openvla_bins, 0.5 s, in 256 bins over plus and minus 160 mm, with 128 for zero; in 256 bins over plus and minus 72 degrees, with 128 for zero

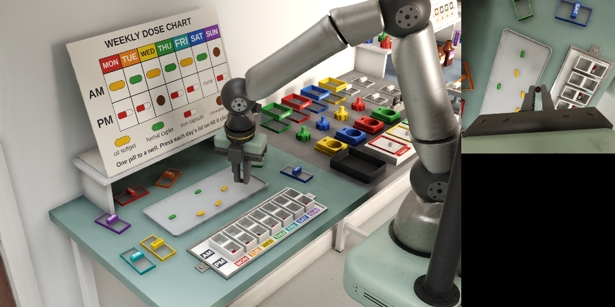R 27 56 1267, 4 80 60, 94 17 -29, 12. Base. Camera 1616, -1 -86 -51

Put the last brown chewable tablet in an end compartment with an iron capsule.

215 137 133 128 163 149 26 128 128 128
